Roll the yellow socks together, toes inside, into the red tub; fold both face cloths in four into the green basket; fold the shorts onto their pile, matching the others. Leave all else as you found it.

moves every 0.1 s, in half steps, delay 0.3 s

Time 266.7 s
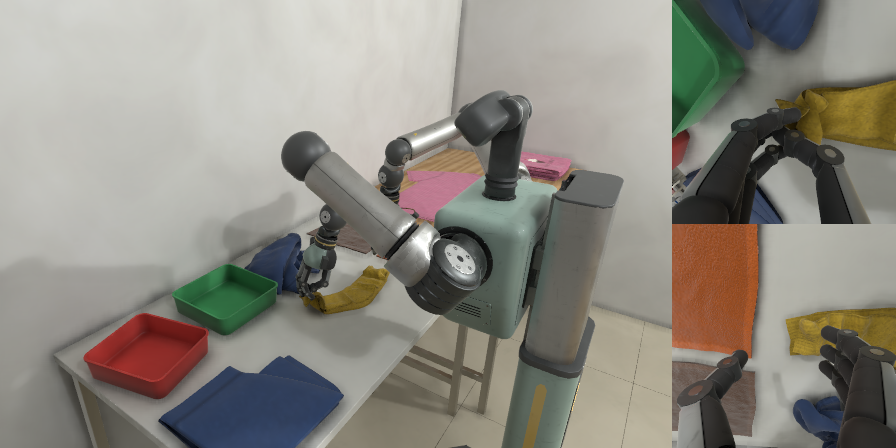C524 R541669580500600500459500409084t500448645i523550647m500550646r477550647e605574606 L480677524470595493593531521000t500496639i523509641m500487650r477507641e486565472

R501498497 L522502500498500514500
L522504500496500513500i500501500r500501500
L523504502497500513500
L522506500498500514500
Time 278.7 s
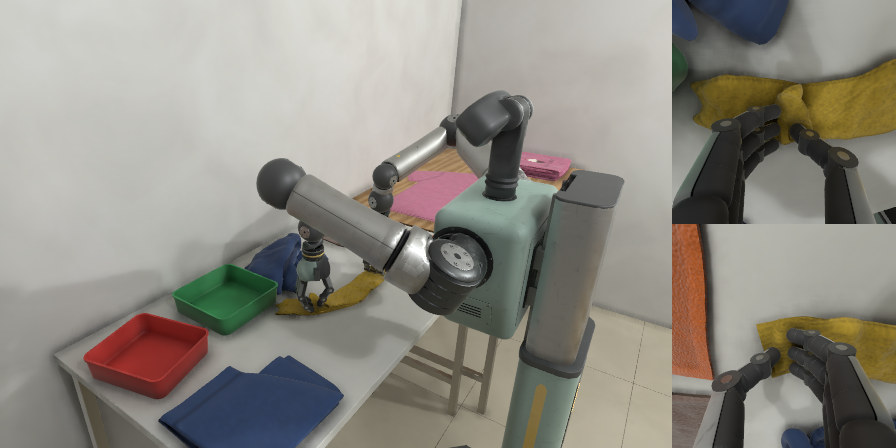C524 R533688575499600499459498409008t500487645i523512647m500512647r477511646e592582607 L484687525500600500597500524010t500515645i523488646m500488646r477488646e474576461

hold
Rm500499500
Rr500500501 Lt500496499
Rt500500501
Ri500503501
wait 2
Ri500502501
hold
Rr500500499
hold
Lt500497498i500500499
hold
L497502495
Rt500500499m500499499 Lt500499499
Ri500501501 Lt500499500
L499500498t500501500i500498500r500499500
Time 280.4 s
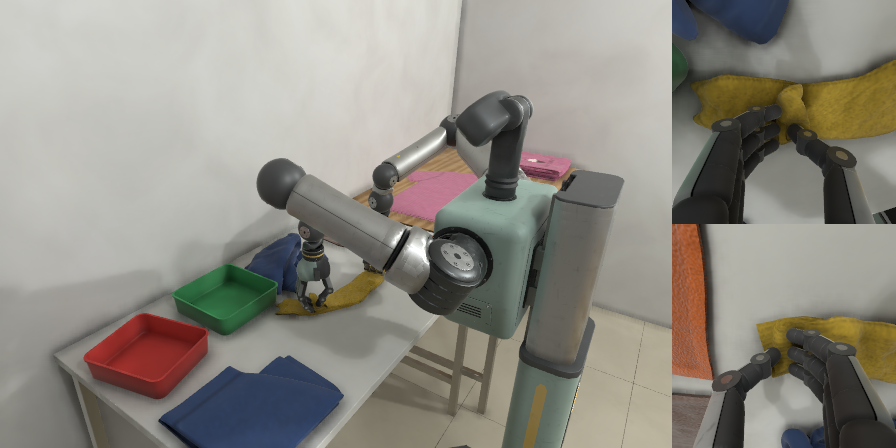C524 R533688575499600499459498409007t500487645i523512647m500512647r477511646e592582607 L484687525500600500597500524007t500512644i523488646m500488646r477488646e474576461

Lt500499500i500500501m500501500r500501500
L498498496t500496498i500502499m500503499r500503499
Ri500499500 Lt500494498i500503499m500504499r500504499
Rt500504499i500498499m500499500r500499500 Lm500503499
Rt500506498i500496499m500498499r500498499 L501498497i500501500
Ri500497499 Lt500499500
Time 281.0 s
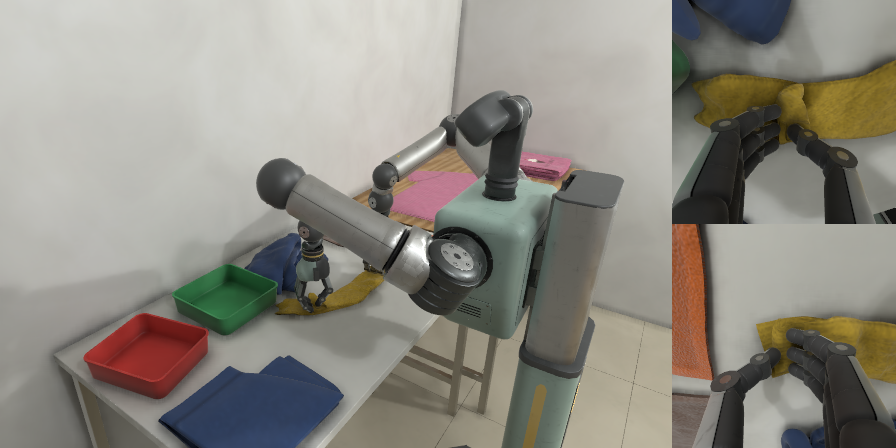C524 R533688575499600498459498409006t500487644i523512647m500511646r477511646e592582607 L483687525500600500597500524005t500511643i523489646m500489646r477489646e474576461

L499496498t500501501m500500501r500499500
Rt500501500m500499500r500499500 Li500499501
Ri500499500 Lt500502502m500499501r500499501
Rt500499501m500500501 Lt500502501r500499501
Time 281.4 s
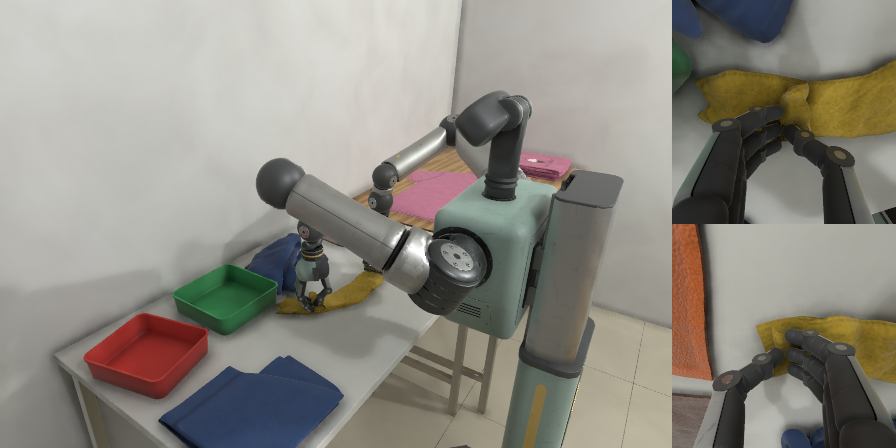C524 R533688575499600499459498409000t500491643i523510646m500509645r477510645e592583607 L483687525500600500597500524000t500508643i523490645m500491646r477491645e474575461

Rt500498501i500500501r500500501 Lt500504502i500499501m500498500r500498501
L499498498t500504501
Rt500498501 Lt500505501m500498500
L502498499r500499500
hold
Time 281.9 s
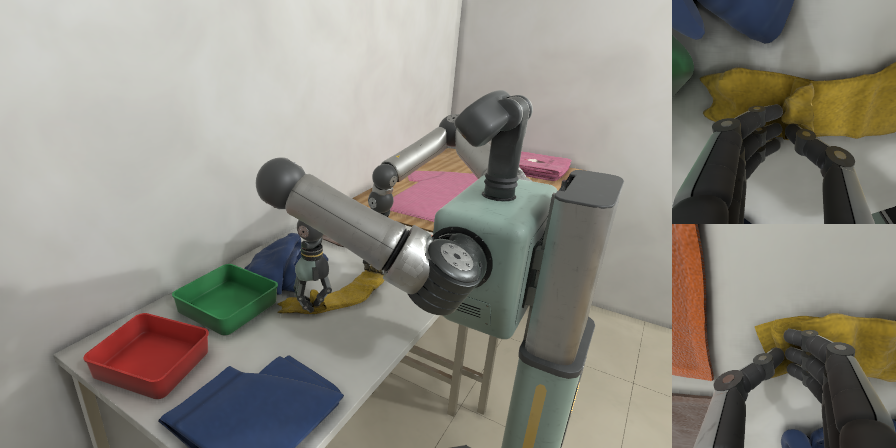C524 R533688575499600499459498409001t500491644i523509646m500509646r477510646e592583607 L483687525500600500597500524005t500512645i523489647m500489647r477489646e474575461

hold
Rm500501501
hold
Rr500501500
Rt500499501
Lt500499500
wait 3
L504502500t500499500
L506504499
L507504501
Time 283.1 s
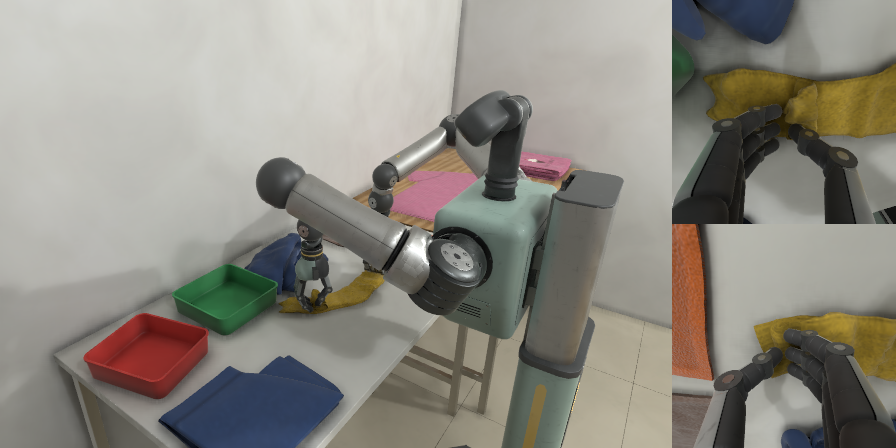C524 R533688575499600499459498409002t500489645i523509646m500509646r477510646e592583607 L483686525500600500597500524009t500514645i523488647m500488647r477488646e474575461

L507502501
hold
hold
L501502497
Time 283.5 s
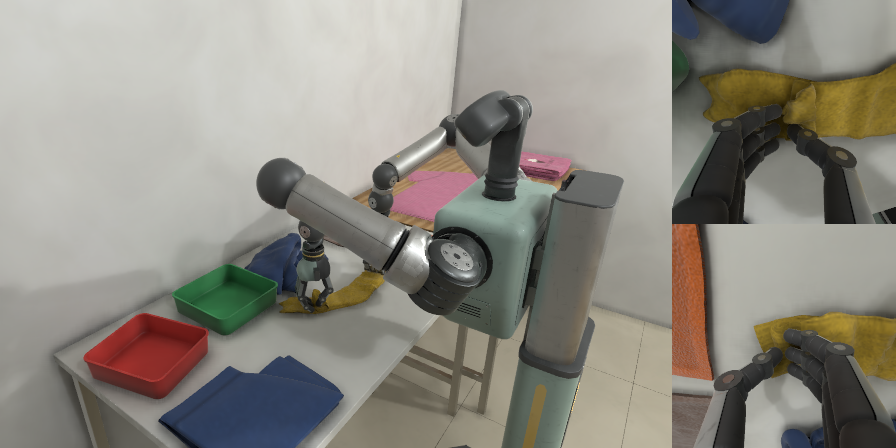C524 R533688575499600499459498409002t500489645i523509646m500509646r477510646e592583607 L484687525500600500597500524007t500512645i523488647m500488647r477488646e475576462

Lt500502501
hold
L506500495500498500500
L513500491500494500500t500503501
L519502488500490500500
L522502486500488500500
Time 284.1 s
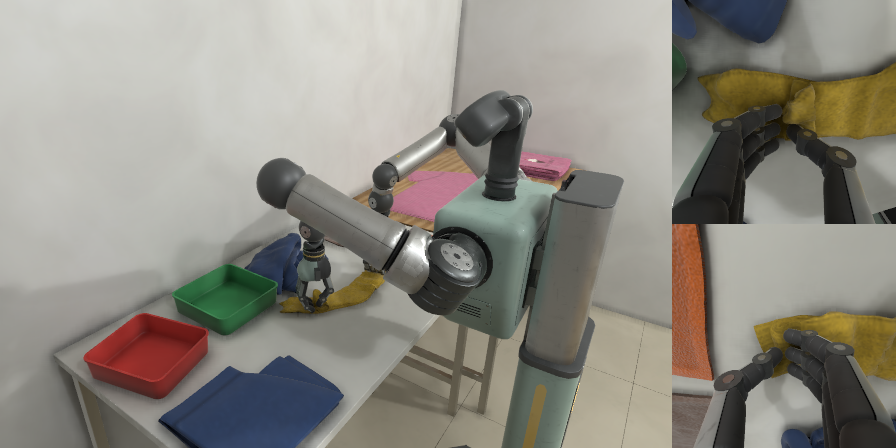C524 R533688575499600499459498409002t500489645i523509646m500509646r477510646e592583607 L484687525500600500597500524007t500512645i523488647m500488647r477488646e474576462

L525500483500488500500
L525500483500486500500
L523502484500486500500t500503501
L525502483500486500500
